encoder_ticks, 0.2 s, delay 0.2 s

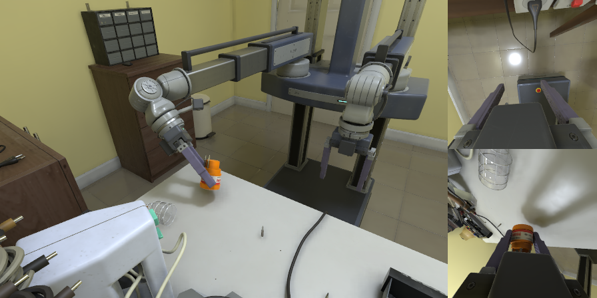R joints 4 138 164 45 -94 41, 744 -53 796, -2 71 -71, -69 -52 -50, 44. L joints 0 5 34 0 -90 0, 489 170 727, 0 0 -100, 0 -100 0, 80. Torso joints 476. Camera 1075 246 1147, -67 -52 -52, -60 80 -4
2096,138,164,2558,975,2514,44,2048,5,34,2048,1023,2047,80,476

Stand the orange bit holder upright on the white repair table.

2096,138,163,2560,977,2948,34,2048,5,34,2048,1023,2047,80,476
